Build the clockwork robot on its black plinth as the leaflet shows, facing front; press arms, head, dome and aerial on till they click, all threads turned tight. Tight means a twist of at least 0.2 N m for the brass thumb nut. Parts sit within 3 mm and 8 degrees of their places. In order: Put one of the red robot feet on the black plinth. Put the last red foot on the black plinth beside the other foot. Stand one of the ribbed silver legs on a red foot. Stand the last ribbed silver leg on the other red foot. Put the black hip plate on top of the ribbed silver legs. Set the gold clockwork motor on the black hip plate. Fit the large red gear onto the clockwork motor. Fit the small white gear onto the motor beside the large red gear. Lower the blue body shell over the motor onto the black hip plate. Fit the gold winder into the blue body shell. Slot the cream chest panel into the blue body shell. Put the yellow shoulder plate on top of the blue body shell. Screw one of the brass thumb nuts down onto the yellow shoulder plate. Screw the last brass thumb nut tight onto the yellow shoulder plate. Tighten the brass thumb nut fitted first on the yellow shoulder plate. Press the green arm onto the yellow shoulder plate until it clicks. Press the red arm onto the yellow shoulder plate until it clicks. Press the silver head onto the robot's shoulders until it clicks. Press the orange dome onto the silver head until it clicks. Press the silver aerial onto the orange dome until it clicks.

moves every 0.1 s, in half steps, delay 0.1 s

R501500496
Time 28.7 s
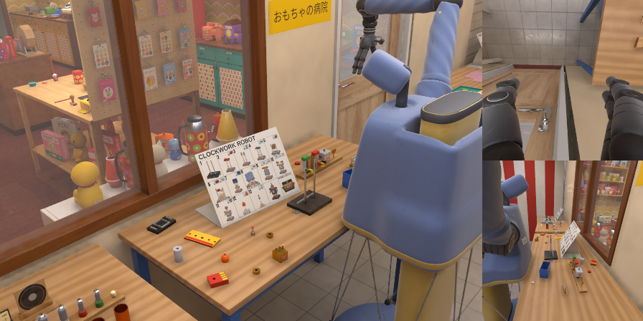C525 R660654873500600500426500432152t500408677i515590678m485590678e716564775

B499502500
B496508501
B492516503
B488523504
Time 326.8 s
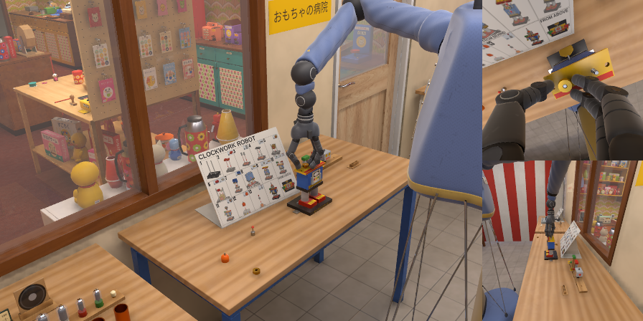C525 R554695668500600500593500536030t500473677i515526678m485526678e613558741

R503500497500408500500e495486495
R503500497502408500500
R501500496502408500500
R503500497500408498500e495486495
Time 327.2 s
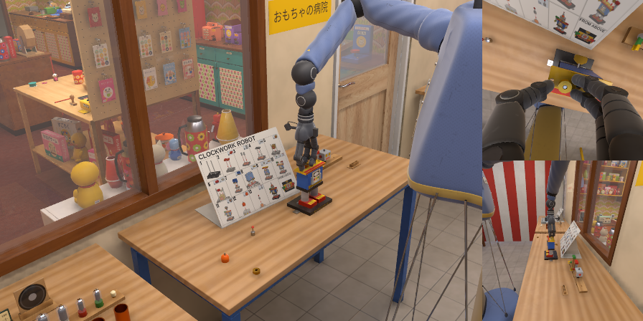C525 R554695668500600500539500592030t500473677i515526678m485526678e612555740

R503500497500410498500
R503500497500410500500e497484495
R505500497500408500500
R502500498500408500500
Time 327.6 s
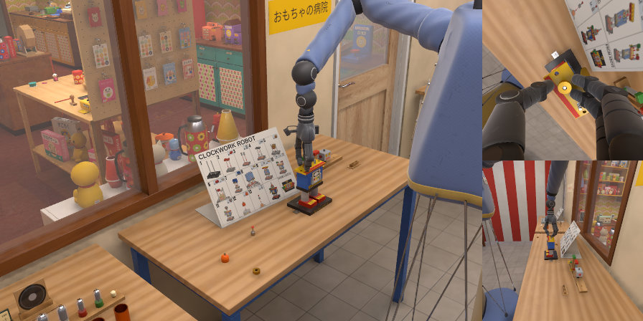C525 R555695668500600500470500595030t500473677i515526678m485526678e611551738

R502504498500436500500
R500506498500474500500e505510505
R501504496
hold
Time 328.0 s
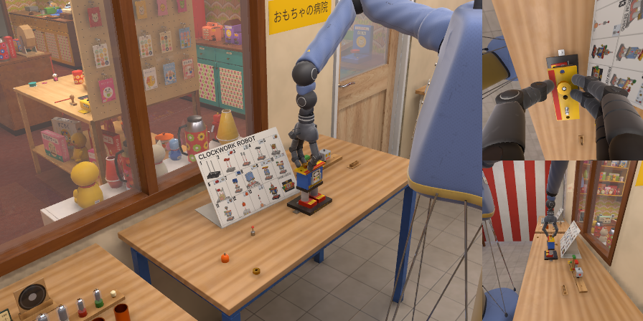C525 R555696668500600500444500583030t500473677i515526678m485525678e611552739

hold
Rt500502500i500498500m500499500
Rt500506500i500495500m500495500
hold
Rt500506500i500495500m500495500
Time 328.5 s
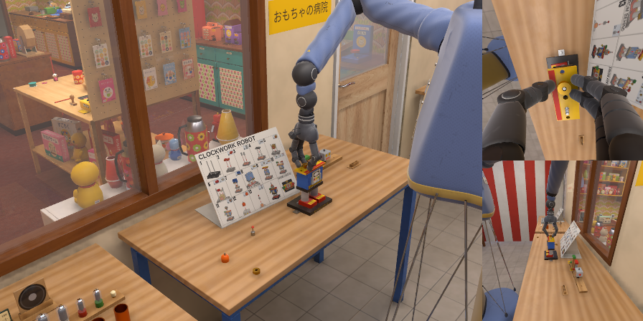C525 R555696668500600500444500583023t500477677i515522678m485522678e611552739

Rt500500499i500495500m500500501
Ri500495500m500501500
Rt500499499i500495500
Ri500495500
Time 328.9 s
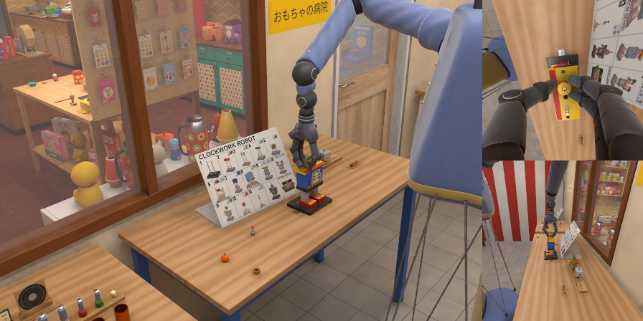C525 R555696668500600500444500583021t500476676i515517678m485522678e611552739

Rt500504499i500498499m500497499
Rt500509497i500494497m500492498
Rt500514495i500490495m500488496
Ri500490496
R501500496500502500500t500511496m500489497
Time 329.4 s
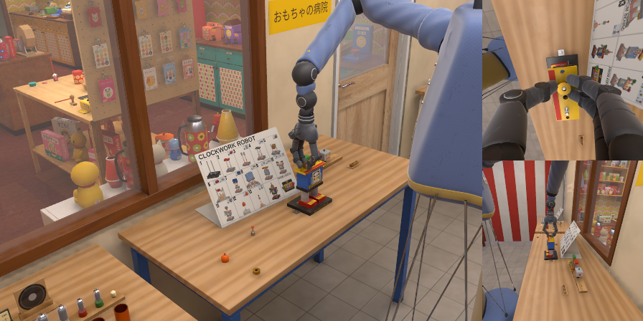C525 R555696668500600500444500583014t500481675i515515677m485520677e611552739

R501500496500528500500i500490497
R501500496500566500500
R501500496500588500500
R499500496500592500500
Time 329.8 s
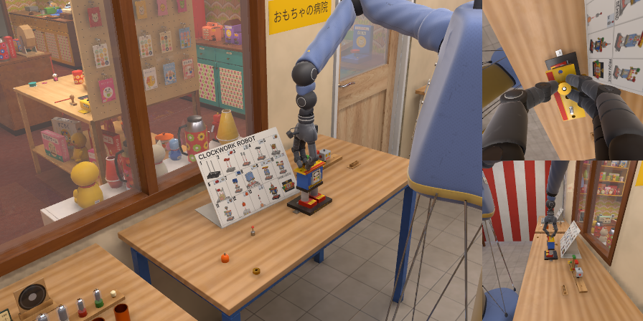C525 R555696668500600500466500594012t500482675i515515677m485519678e611554739

R499500496500592500500e505512505
R501500496500594502500
R501500496500594502500
R501500496500594500500e505512505
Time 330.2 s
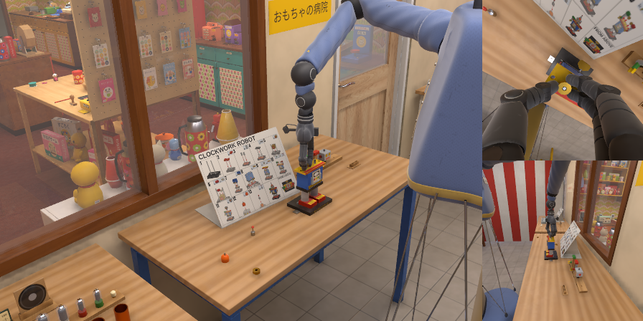C525 R554696668500600500544500590012t500482675i515515678m485519678e613558741

R501500496500594500500
R501500494500592500500
R501500494500592502500e509514506
R501500494500594502500
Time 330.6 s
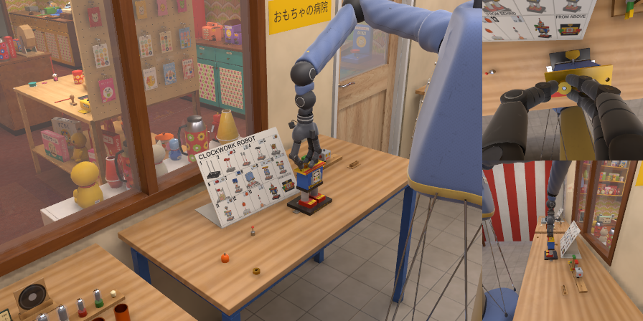C525 R554696669500600500592500539012t500482675i515515678m485518677e614561742

R501500494498594500500e509512506
R499500494498592500500
R500500492500592502500
R500500492500594502500e507514504
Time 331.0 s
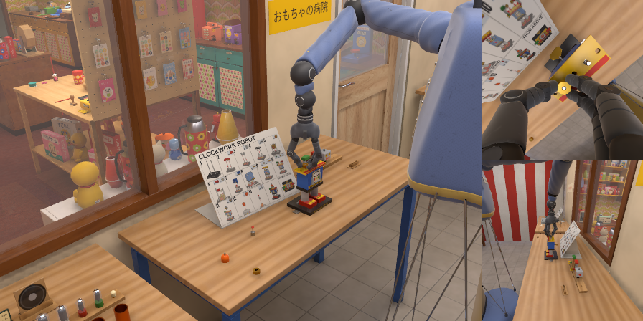C525 R554696669501600500598499478012t500482675i515514678m485518677e615563742

R499500494500594502500e505506503
R497500493500594502500m500493497
R497500493500592500500
R497498493500592502500e507516504
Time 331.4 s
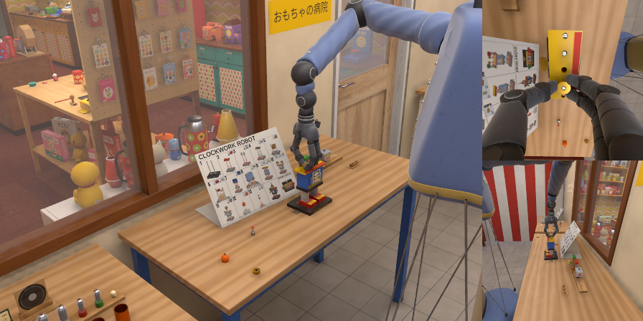C525 R555696670500600500552500415012t500481675i515514677m485517677e617567743

R497500493500594502500
R497498493500594502500e505510503
R497498495500592502500
R497500493500594502500e505510503
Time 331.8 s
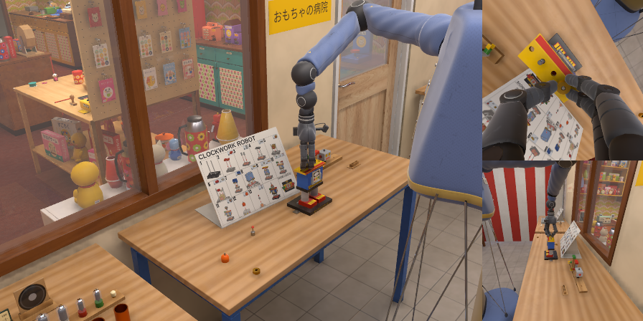C525 R555696669500600500484500401012t500480676i515513677m485517677e618570744

R497498495500594502500
R497498495500594502500e507512504
R497500495500592502500
R497498495498592502500e506508501
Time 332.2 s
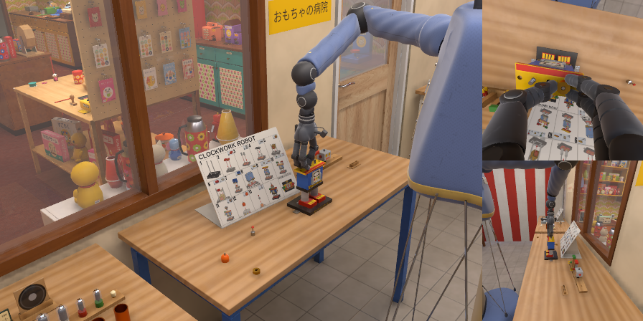C525 R555696669500600500429500430012t500480676i515513677m485517677e619572744

R497498495498594502500
R497500495500594502500
R497498495500594500500
R497498495500592500500e502506502
